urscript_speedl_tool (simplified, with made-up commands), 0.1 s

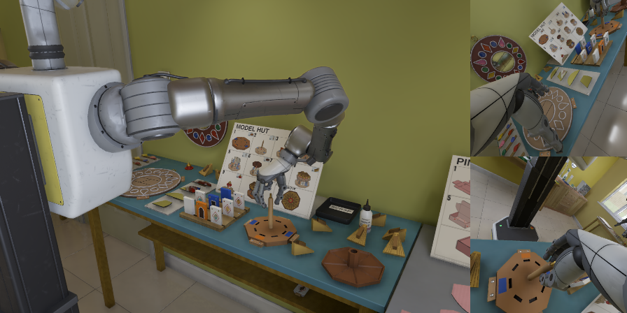R 102 534 1048, -2 100 1, -97 -1 -24, 30, tips 15 28 134, 25 74 136, 6 74 135, -11 43 72. L -510 428 1328, 0 100 0, -91 0 -42, 104, tips 9 10 133, 25 -112 135, 6 -113 135, -11 -113 131. Base. Camera 650, -1 33 94, 100 3 0

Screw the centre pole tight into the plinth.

right: speedl(in_tool([0.001, 0.002, 0.004, 0.05, 0.02, -2.02]), a=5)
right: rq_move(192)
right: set_thumb([0.001, 0.006, -0.010])
right: set_index([0.000, -0.010, -0.010])
right: set_middle([0.000, 0.002, -0.010])
right: set_ring([0.000, 0.000, 0.000])
left: speedl(in_tool([-0.004, 0.000, 0.002, 0.00, 0.00, 0.00]), a=5)
left: rq_move(0)
left: set_thumb([0.000, 0.000, 0.000])
left: set_index([0.000, 0.000, 0.000])
left: set_middle([0.000, 0.000, 0.000])
left: set_ring([0.000, 0.000, 0.000])
set_base([0.000, 0.000, 0.00])
